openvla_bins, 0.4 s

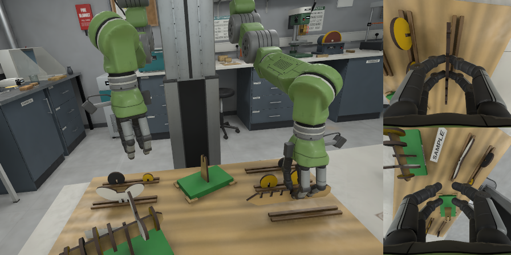R -134 51 530, 8 92 38, -48 -30 83, 18, tips 18 -17 147, 18 17 147, -18 17 147, -18 -17 147. L 264 154 528, 8 92 38, 12 37 -92, 0, tips 18 8 146, 18 -7 146, -18 -8 146, -18 8 146. Base. Camera 442, -8 -92 -39

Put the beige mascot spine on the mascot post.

128 128 128 128 128 128 36 128 128 128 128 128 128 128 128 128 128 128 128 68 93 154 127 104 118 0 128 128 128 128 128 128 128 128 128 128 128 128 128 128 128
